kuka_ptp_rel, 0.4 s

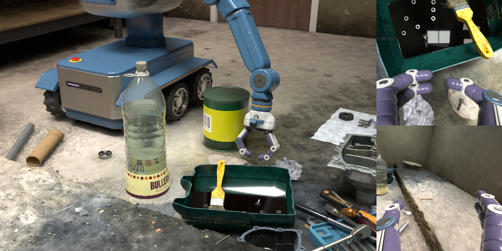R joints 130 59 97 64 -58 -82, 577 -319 406, 64 76 -10, 74 -59 32, 126, tips 0 -75 146, 12 74 147, -12 74 147. L joints 92 68 54 23 -31 7, 338 726 103, 24 3 -97, 8 -100 -1, 21, tips 0 20 130, 12 -19 131, -12 -18 130. Torso joints 137. Camera 1499 1211 748, -78 -48 -40, -52 85 -1

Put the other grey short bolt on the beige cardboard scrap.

R: PTP_REL {A1 0.07, A2 0.04, A3 0.04, A4 -0.05, A5 0.06, A6 0.01}
L: PTP_REL {A1 -2.26, A2 -5.85, A3 -11.45, A4 -3.20, A5 -2.63, A6 18.73}
L: GRIP(20.9)
